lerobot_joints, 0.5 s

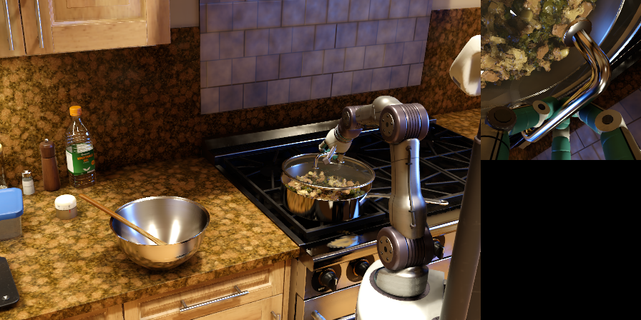R joints 55 9 105 24 -17, 322 -368 196, 39 -55 -74, 65 -40 65, 0, tips 0 -8 120, 4 2 122, -2 1 123. Torso joints 597. Camera 57 1239 869, 30 -87 -40, -94 -33 2
{"j1.pos": 54.5, "j2.pos": 8.6, "j3.pos": 105.2, "j4.pos": 23.7, "j5.pos": -17.1, "grip.pos": 0, "thumb_x.pos": 0.0, "thumb_y.pos": -8.5, "thumb_z.pos": 120.4, "index_x.pos": 4.2, "index_y.pos": 2.5, "index_z.pos": 121.8, "middle_x.pos": -2.4, "middle_y.pos": 1.4, "middle_z.pos": 123.3, "t1.pos": 596.5}

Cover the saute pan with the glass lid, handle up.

{"j1.pos": 54.4, "j2.pos": 10.0, "j3.pos": 105.0, "j4.pos": 22.6, "j5.pos": -17.0, "grip.pos": 24, "thumb_x.pos": 0.0, "thumb_y.pos": 8.4, "thumb_z.pos": 109.2, "index_x.pos": -21.3, "index_y.pos": -12.3, "index_z.pos": 97.3, "middle_x.pos": 26.5, "middle_y.pos": -15.6, "middle_z.pos": 94.4, "t1.pos": 596.7}
